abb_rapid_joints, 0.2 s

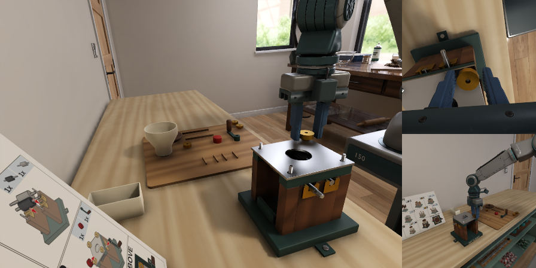R joints 43 23 60 109 -23 61 -53, 501 39 158, 0 0 -100, -98 19 0, 37. Torso joints 491. Base. Camera 824 374 342, -25 -89 -39, -95 30 -6
MoveAbsJ [43.0,23.4,59.7,109.1,-22.9,60.5,-52.8], vmax, fine, tool0;
g_MoveTo 37.0;
Set_torso [490.5];
Set_base [0.0,0.0,0.0];

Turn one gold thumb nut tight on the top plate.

MoveAbsJ [47.5,27.7,67.4,108.7,-28.5,63.0,-77.8], vmax, fine, tool0;
